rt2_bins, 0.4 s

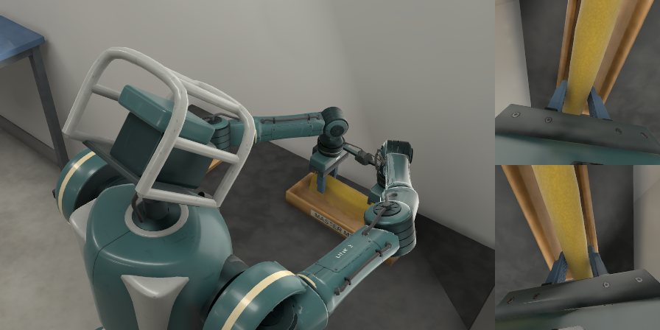R 630 -98 69, 5 1 -100, 100 4 5, 37. L 623 80 71, 4 1 -100, -100 -4 -4, 37. Base. Camera -311 -545 1050, 55 54 -64, 71 -71 1

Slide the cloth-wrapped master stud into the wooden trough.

0 127 128 116 128 128 128 192 127 128 116 128 128 128 192 128 128 128
